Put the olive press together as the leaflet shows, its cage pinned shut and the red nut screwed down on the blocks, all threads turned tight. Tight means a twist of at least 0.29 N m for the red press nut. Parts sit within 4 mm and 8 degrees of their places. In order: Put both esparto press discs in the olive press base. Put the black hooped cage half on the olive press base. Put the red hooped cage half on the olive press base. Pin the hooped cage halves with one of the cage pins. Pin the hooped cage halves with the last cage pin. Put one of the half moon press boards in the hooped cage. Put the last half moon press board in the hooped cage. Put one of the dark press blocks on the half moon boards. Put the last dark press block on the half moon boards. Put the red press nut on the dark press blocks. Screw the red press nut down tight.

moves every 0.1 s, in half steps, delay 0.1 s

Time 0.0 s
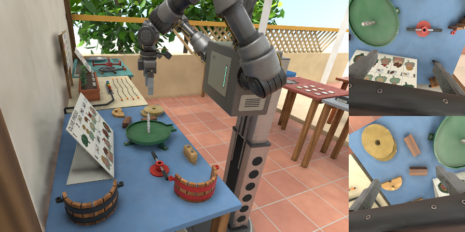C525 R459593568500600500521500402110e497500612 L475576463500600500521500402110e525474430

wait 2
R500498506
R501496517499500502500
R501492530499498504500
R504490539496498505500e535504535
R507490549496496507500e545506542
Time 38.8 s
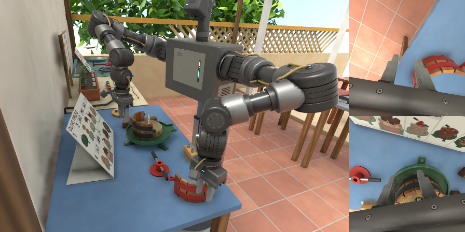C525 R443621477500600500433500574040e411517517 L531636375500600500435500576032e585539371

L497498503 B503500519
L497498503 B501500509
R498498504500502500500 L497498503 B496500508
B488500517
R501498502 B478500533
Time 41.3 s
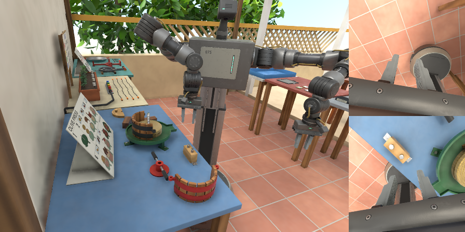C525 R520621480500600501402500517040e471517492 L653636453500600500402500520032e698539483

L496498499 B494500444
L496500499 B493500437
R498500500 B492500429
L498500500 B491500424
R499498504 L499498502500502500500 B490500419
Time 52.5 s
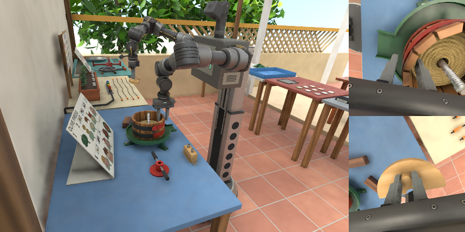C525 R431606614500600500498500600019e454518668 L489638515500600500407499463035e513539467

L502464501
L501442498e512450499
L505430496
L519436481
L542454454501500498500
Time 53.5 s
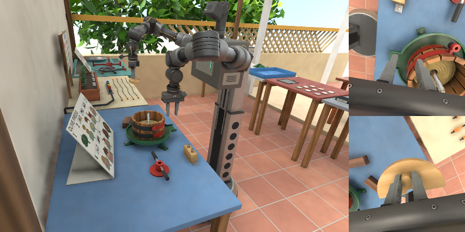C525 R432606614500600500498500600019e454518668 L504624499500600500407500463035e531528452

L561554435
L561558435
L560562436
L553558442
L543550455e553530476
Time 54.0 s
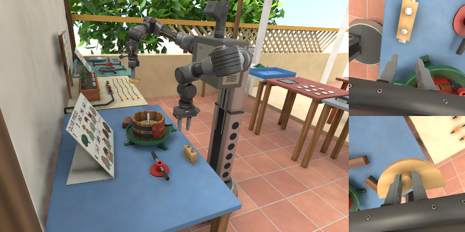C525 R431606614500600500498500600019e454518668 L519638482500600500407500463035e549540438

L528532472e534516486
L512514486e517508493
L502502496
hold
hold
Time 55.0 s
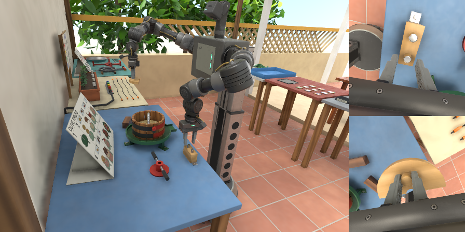C525 R431606614500600500498500600019e454518668 L525652476500600500407500463035e557551435

Le500508500
hold
hold
hold
L501500498500500500465
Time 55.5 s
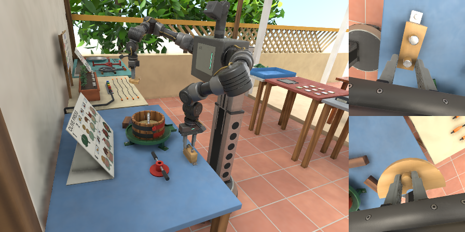C525 R431606614500600500498500600019e454519668 L525655476500600500407500463035e557553435

hold
hold
hold
hold
hold
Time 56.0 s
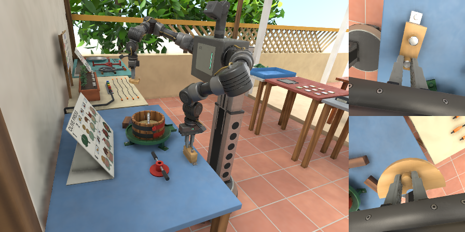C525 R431606614500600500498500600019e454519668 L525655476500600500407500463014e557553435

L500486500
L499462502
L499440502
L497430501
L478428504
L448432509
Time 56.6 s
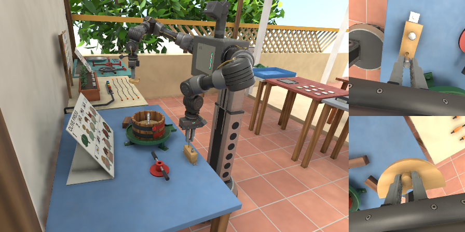C525 R431606614500600500498500600019e454519668 L525645476500600500407500463014e559547434

L422438512
L406446512e432454535
L401452514
L400458516
L401462514
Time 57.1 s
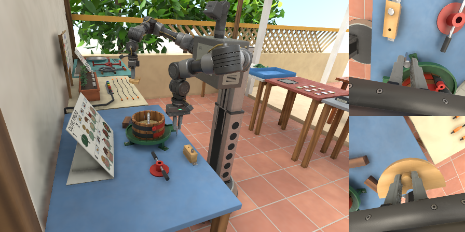C525 R431606614500600500498500600019e454519668 L504629479501600500407501463014e543535443

L401464514
L408468513e438468551
L422472512e447460551
L449480507499502502500e466470536
L478490504
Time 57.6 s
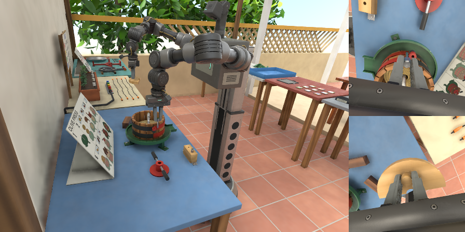C525 R431606614500600500498500600019e454518668 L482621482501600500407501463014e530529452

hold
hold
L501500498
L500502500
L500510500
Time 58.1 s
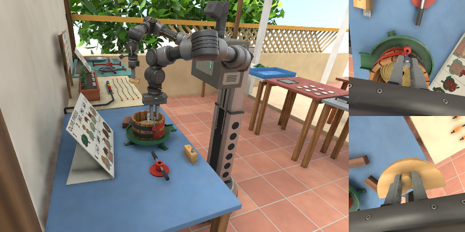C525 R432606614500600500498500600019e454518668 L479620482500600500407500464014e528527454

L501520498498500499500
L500526496
L499526497
L500530500
L502532501
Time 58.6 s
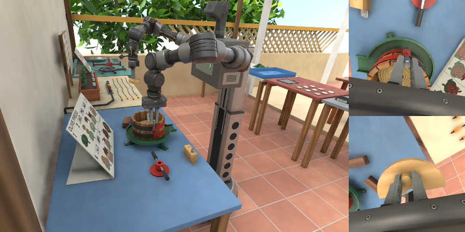C525 R431606614500600500498500600019e454518668 L479625482501600499407500464014e527531454

L500534500
L500532500
L500520500
hold
L502502501
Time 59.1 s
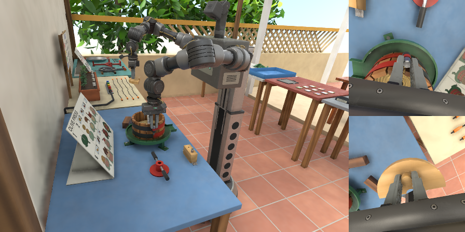C525 R431606614500600500498500600019e454518668 L479632482501600499407500464014e526535454

hold
hold
L500500500500500500500
hold
hold
hold
L500500500500500500521
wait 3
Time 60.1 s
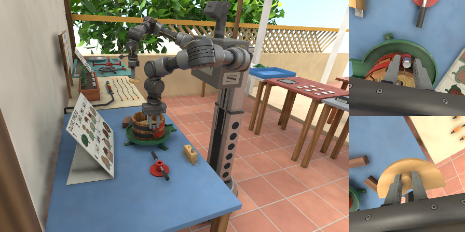C525 R431606614500600500498500600019e454518668 L479632482500600499407500464035e526535454

L502490501
L504466500
L522454493
L560472479
L593502469
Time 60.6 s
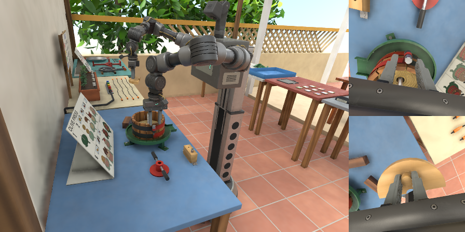C525 R431606614500600500498500600019e454518668 L484626481500600499407500464035e531531451

L607528463503500499500
L608542461e582524446
L606548465
L602548467
L604552468
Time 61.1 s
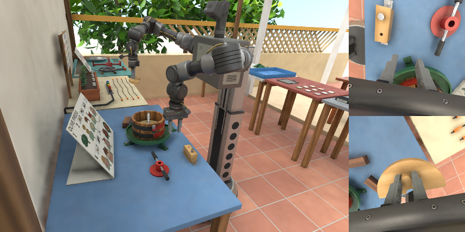C525 R431606614500600500498500600019e454518668 L508634472500600500407500464035e548536440

L600548468
L584542472500498500500
L563530478e563532483
L532516490e533524492
Le510510498
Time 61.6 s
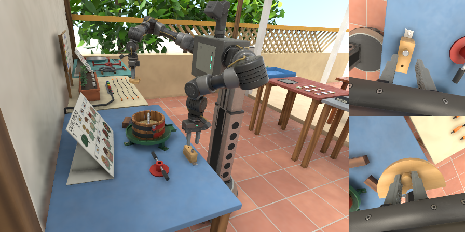C525 R432606614500600500498500600019e454518668 L529645465500600500407500463035e568545432

hold
R499500502
L500500500
L502516501
L502538501
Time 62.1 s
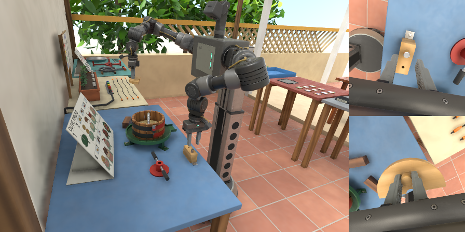C525 R431606614500600500498500600019e454519668 L529645465500600500407500463035e570547431

L500548500
L500546500
L500530500
hold
hold
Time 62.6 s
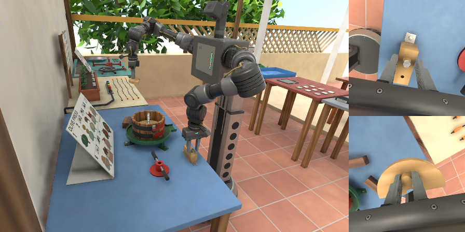C525 R431606614500600500498500600019e454519668 L529655466500600500407500463035e568552432

hold
L500500500
L500500500500500500465
hold
hold
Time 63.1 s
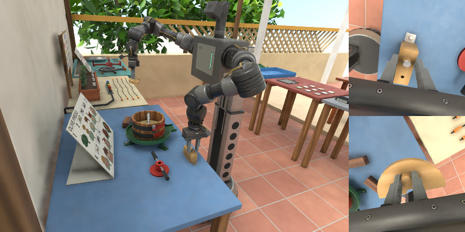C525 R431606614500600500498500600019e454519668 L529655466500600500407500463027e568552432

hold
L500500500
hold
L500490500
L500464500
L498440504
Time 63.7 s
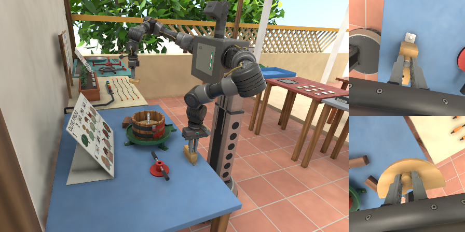C525 R431606614500600500498500600019e454519668 L529654465500600500407500463014e568552432

L494422508
L482418518
L459420540e452446514
L441428557e418444528
L428434569e401446539
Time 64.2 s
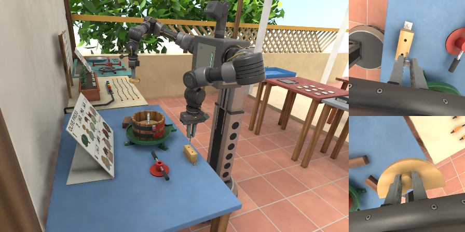C525 R432606614500600500498500600019e454518668 L522633473500600500407500463014e561539434

L424440573e403452544
L423444575e403454553
L424448573e410440562
L424450573e415438569
L421452574e419450573
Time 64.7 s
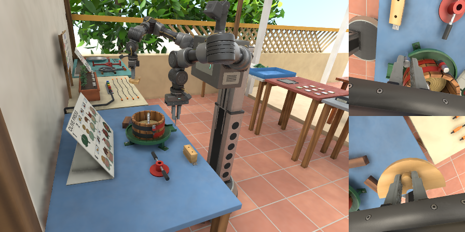C525 R431606614500600500498500600019e454518668 L505620489501600500407500463014e542528444

L419456578e424466573
L418464579e427474575
L418474581e427482580
L419484579e430492583
L418498581e430502588
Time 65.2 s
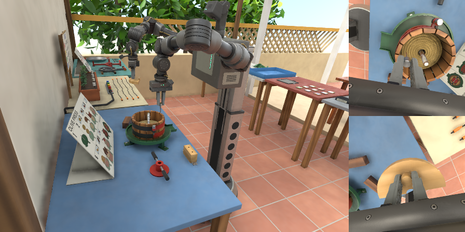C525 R431606614500600500498500600019e454518668 L484611509501600500407501463014e522519464

L418512581
L417528579
L425540572
L439544556
L458536537
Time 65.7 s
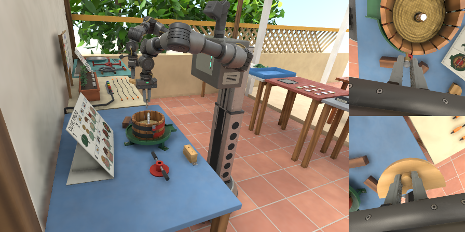C525 R431606614500600500498500600019e454518668 L462618530501600500407501463014e503526490

L480520517
hold
hold
hold
L501510498
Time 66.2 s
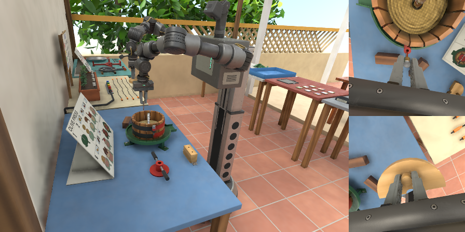C525 R431606614500600500498500600019e454518668 L460620532500600500407500463014e501528493

L499522497
L500528496
L501526498
L501526498
L500530500
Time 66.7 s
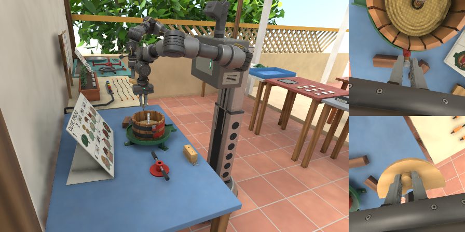C525 R431606614500600500498500600019e454518668 L460626532500600500407500463014e500532493

L500534500
L500532500
L502522501
hold
hold
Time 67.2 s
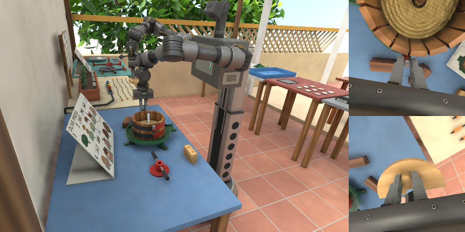C525 R431606614500600500498500600019e454518668 L460632532500600500407500463014e500537493

L502502501498502499540
L500502500498502499540
L500502500500500500540
L501502498500500500540
L501500498500500500530
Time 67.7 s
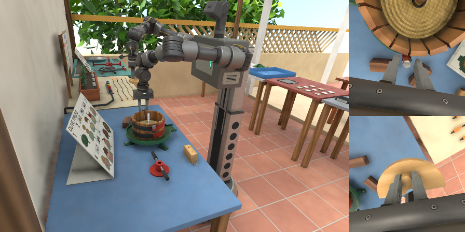C525 R431606614500600500498500600019e454518668 L460633532500600499407500463037e499537494

hold
hold
hold
L502484501e503480504
L502460501500502500500
L506454514500518500500
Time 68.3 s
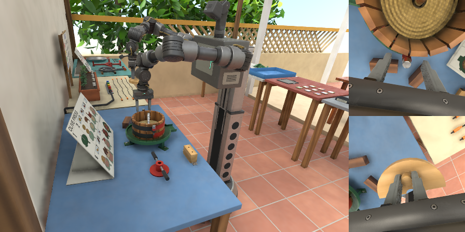C525 R431606614500600500498500600019e454519668 L460631532500600499407500464059e500533494

L511476535500542500500
L516510551500562500500
L518532557500570500500
L518544557501572498500
L518552557501572498500
